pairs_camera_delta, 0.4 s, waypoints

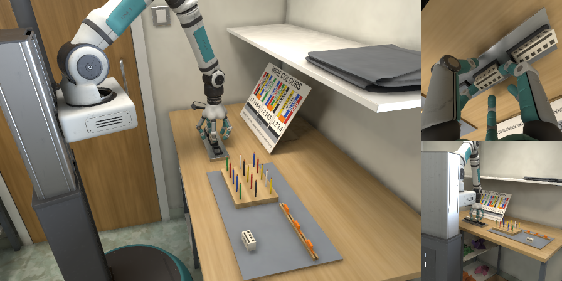R 20 -24 1257, 4 87 48, 98 -13 15, 75, tips 0 -51 147, 33 -11 147, 25 35 147, -25 35 147, -33 -10 147. Base. Camera 630, -4 -88 -48

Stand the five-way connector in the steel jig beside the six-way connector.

position x=-1 y=+3 z=+1 grip=+1 thumb thumb_x=+0 thumb_y=+0 thumb_z=+0 index index_x=-4 index_y=+2 index_z=-2 middle middle_x=+1 middle_y=+1 middle_z=+0 ring ring_x=-1 ring_y=+1 ring_z=+0 little little_x=+4 little_y=+1 little_z=-1
